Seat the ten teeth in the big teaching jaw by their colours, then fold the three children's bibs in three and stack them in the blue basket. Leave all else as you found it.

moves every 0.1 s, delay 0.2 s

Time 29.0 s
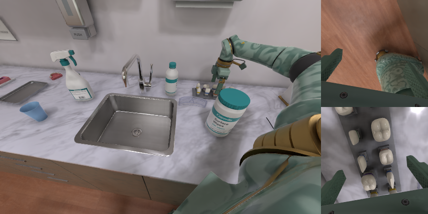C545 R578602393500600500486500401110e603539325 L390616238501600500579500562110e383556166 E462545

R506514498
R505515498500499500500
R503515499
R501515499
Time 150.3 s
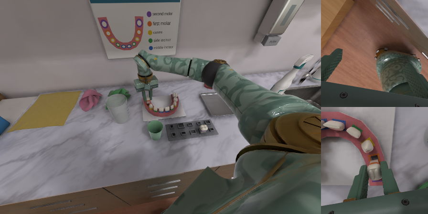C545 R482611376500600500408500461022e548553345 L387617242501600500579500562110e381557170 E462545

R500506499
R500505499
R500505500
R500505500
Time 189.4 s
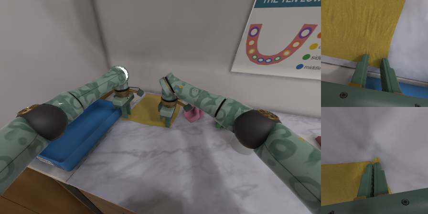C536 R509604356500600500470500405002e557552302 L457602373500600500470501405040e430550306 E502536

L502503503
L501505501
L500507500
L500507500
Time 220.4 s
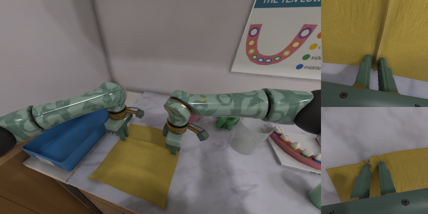C536 R514605322500600500470500405016e581537299 L461605338501600500470500405011e402554296 E502536

R501504500500500499497
L499501501500500501497
R501504499500500500497
hold
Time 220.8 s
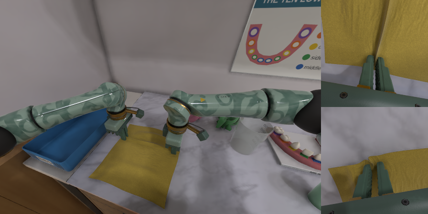C536 R514605322500600500470500405011e581537299 L461605338500600500470500405002e402554296 E502536

R501504500500500500497 L499501500
hold
L499501500500500500508
hold
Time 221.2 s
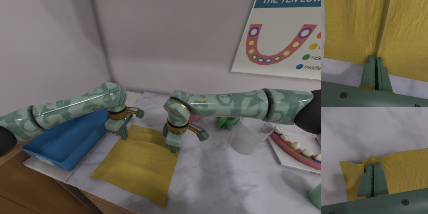C536 R513605322500600500470500405002e581537299 L461605338500600500470500405002e402554296 E502536

hold
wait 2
R501498499
R501493499500500500538
R501487500
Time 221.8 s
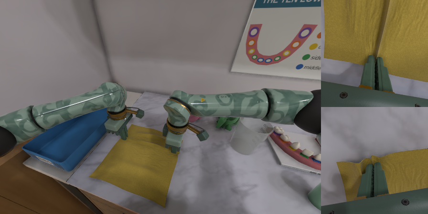C536 R514604321500600500470500405002e581537299 L461605338500600500470500405003e402554296 E502536

R501484500
R500487500
R499491499
R499495499
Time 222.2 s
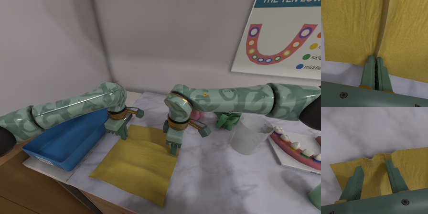C536 R514599322500600500470500405040e582533298 L461605338500600500470500405003e402554296 E502536

hold
R500500500
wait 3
R499503498500500500503
R499507496500500500506
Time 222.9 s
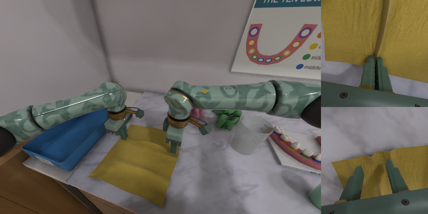C536 R514598321500600500470500405040e582533298 L461605338500600500470500405003e402554296 E502536

R499512495
R499515496
R499513497
R500510498
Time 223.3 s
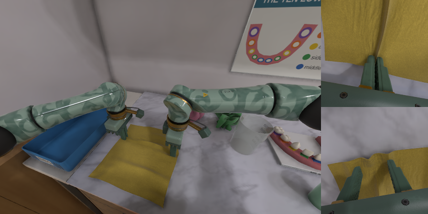C536 R513602320500600500470500405046e582535299 L461605338500600500470500405003e402554296 E502536

R500506499
hold
L500501500
hold
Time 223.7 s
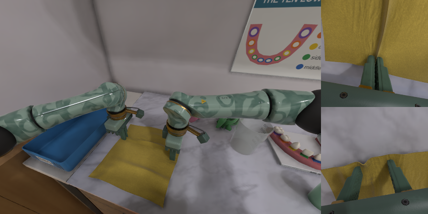C536 R513605320500600500470500405046e582537299 L461605338500600500470500405003e402554296 E502536

R500503500500500499497
hold
hold
R501503500500500500497
hold
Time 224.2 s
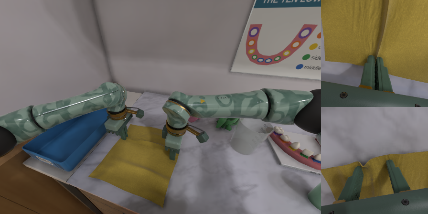C536 R513605320501600500470500405043e581537299 L461605338500600500470500405003e402554296 E502536

R500503500501500500497
hold
R501503500500500500497
hold
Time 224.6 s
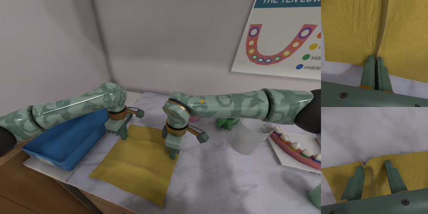C536 R513605320500600500470500405037e581537299 L461605338500600500470500405003e402554296 E502536

R501503501500501500497
hold
R500503500501500500497
hold
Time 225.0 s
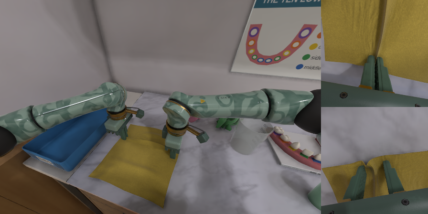C536 R513605320500600500470500405032e581537299 L461605338500600500470500405003e402554296 E502536

R501503500500500500497
hold
R501503501500500500497
hold
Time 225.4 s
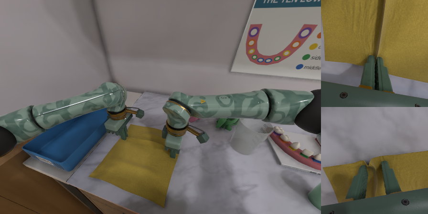C536 R513605319500600500470500405026e581537299 L461605338500600500470500405003e402554296 E502536

R501503500500500500497
hold
R500503500500500500497
hold
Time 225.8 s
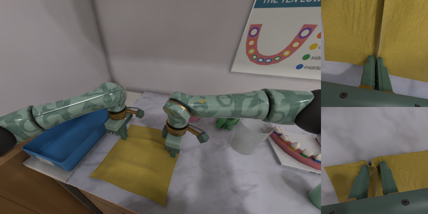C536 R513605320500600500470500405021e582537299 L461605338500600500470500405003e402554296 E502536

R501503500500500500497
hold
R501503500500501500497
hold
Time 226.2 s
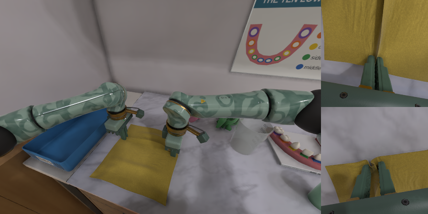C536 R513605320500600500470500405015e582537299 L461605338500600500470500405003e402554296 E502536

R500503500500500500497
hold
R501503500500500500497
hold
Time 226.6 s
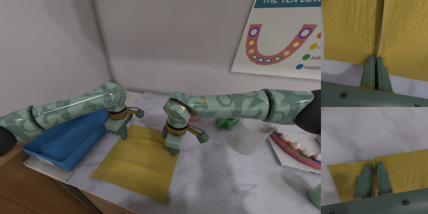C536 R513605320500600500470500405010e581537299 L461605338500600500470500405003e402554296 E502536

R501503500500500500497
hold
hold
hold
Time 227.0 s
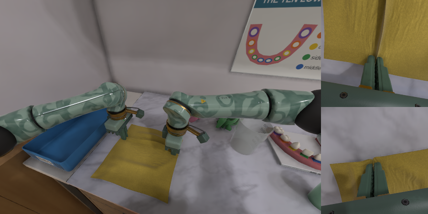C536 R513605320500600500470500405002e582537299 L461605338500600500470500405003e402554296 E502536

hold
R501494500501502499506 L500492500501501500506
R500483500502503499500 L499481499502503500500
R500470500503502499500 L499468498502502499500
R500461500503500499500 L500460497503500499500
R501458502505499498500 L500458498505498498500
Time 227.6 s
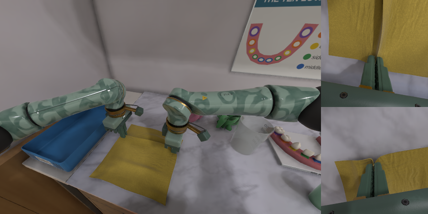C536 R513598320501600502468503405003e582532298 L461597337501600502467502405003e401550296 E502536

R503458503508497497500 L501459499508497497500e493482496
R504458505511496496500e501472492 L502458499511497496500e492484495
R505458506513496496500 L503458498513496496500
R506458508514495496500 L503458498515495496500
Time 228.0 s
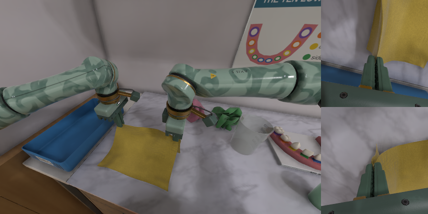C536 R514580321504599514471514405003e582520296 L461580337504599514471514405003e398542294 E502536

R506458508515495496500 L503458499515495496500
R506459509515494496500 L504458498515494497500
R507461510514493497500 L505461496514492497500
R511469513512490498500 L507469493511489498500
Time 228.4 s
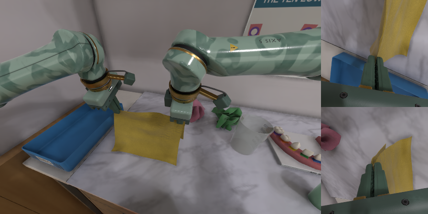C536 R516565324507594532479533408003e583511292 L462564337508594533479534408002e395535292 E502536

R513477516510487498500 L510477491509487499500
R514481519508485499500 L512481490508485499500
R513482519508484500500 L513482489507485500500
R512481518508484500500 L514482488507485500500
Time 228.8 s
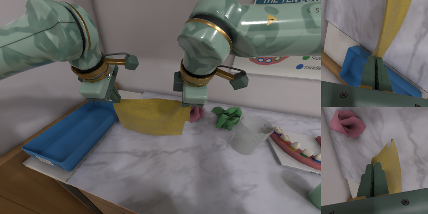C536 R522552332502587549497549413003e590504285 L466551333502587550498550413003e397522291 E502536

R512481518508485500500 L515482488507485501500
R511481518508485501500 L515482488507485501500
R510483517507485502500 L515482489507485501500
R507486514506488502500 L513485491506487501500
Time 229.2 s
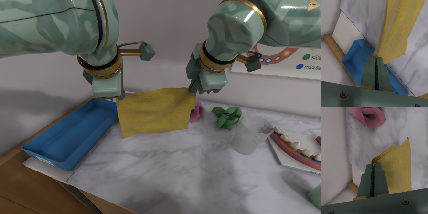C536 R526544340489581558516559421003e600507281 L472544329488581558516559421003e407507290 E502536

R505489510505492501500 L509489493504491501500
R502494505503495500500 L504494496
L501498498501499500500
hold
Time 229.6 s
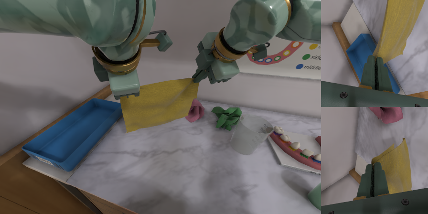C536 R529539345479577561526564428003e604510279 L477539326479577561525564428003e416497287 E502536

hold
hold
hold
R499499499
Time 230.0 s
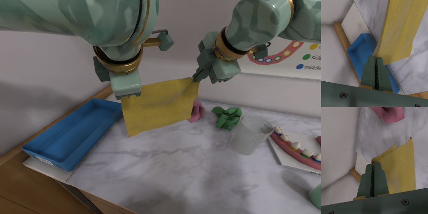C536 R529539345479576561526564428003e604510279 L477539326479576561525564428003e416497287 E502536

hold
R499500499
hold
hold
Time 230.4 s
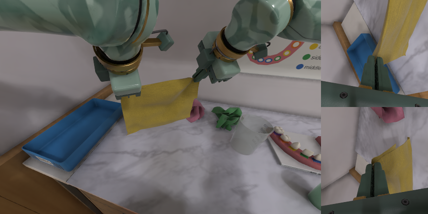C536 R529539345479576561526564428003e604510279 L477539326479577561525564428003e416497287 E502536

hold
hold
hold
hold
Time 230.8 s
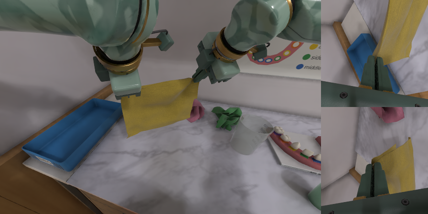C536 R528539345479576561526564428003e604510279 L477539326479577561525564428003e416497287 E502536

hold
hold
hold
hold
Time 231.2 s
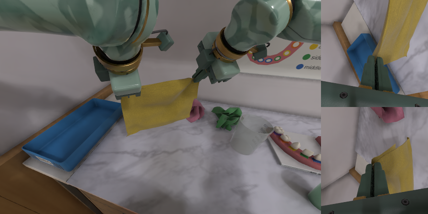C536 R528539345479577561526564428003e604510279 L477539326479577561525564428003e416497287 E502536

hold
hold
hold
hold
hold
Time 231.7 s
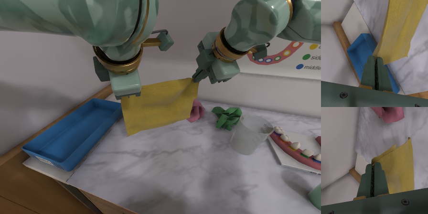C536 R528539345479577561526564428003e604510279 L477539326479577561525564428003e416497287 E502536

hold
B501501505
B502503516
B503505531
B505507546
R498499499500500500500 B506510558
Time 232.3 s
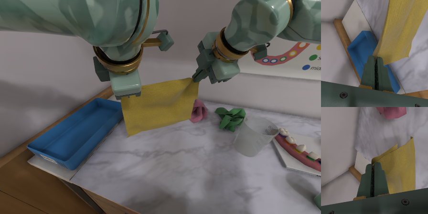C536 R528539345479576561526564428003e604510279 L476539326479576561525564428003e415497287 E502536

B507512566
B507512571
B507512574
B507512573
